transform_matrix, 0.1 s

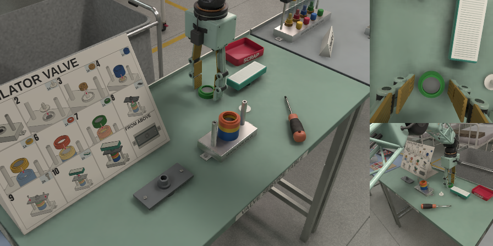R 1019 316 28, 0 0 -100, -100 1 0, 74. Camera 379 1066 736, 53 -54 -66, -71 -70 0
matrix: -0.011 -1.000 -0.001 1.019 -1.000 0.011 -0.001 0.316 0.001 0.001 -1.000 0.028; gripper: 0.074

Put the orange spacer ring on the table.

matrix: -0.011 -1.000 -0.001 1.019 -1.000 0.011 -0.001 0.316 0.001 0.001 -1.000 0.031
